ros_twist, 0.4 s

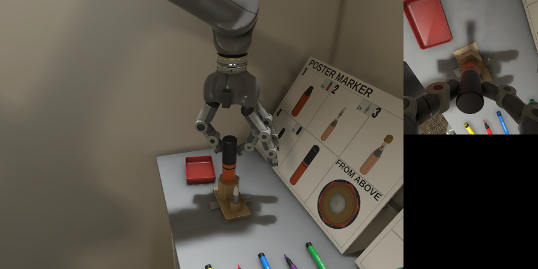R 709 51 147, 1 0 -100, 83 -56 1, 24, tips 0 -26 174, 30 95 176, 0 22 175, -30 95 176. Camera 453 -491 519, 29 82 -50, 94 -34 -2

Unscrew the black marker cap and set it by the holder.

twist: {linear: {x: -0.001, y: 0.003, z: 0.001}, angular: {x: 0.00, y: 0.01, z: 2.10}}
gripper: {position: 0.009}
thumb: {thumb_x: 0.000, thumb_y: 0.000, thumb_z: 0.000}
index: {index_x: 0.000, index_y: 0.000, index_z: 0.000}
middle: {middle_x: 0.000, middle_y: 0.000, middle_z: 0.000}
ring: {ring_x: 0.000, ring_y: 0.000, ring_z: 0.000}
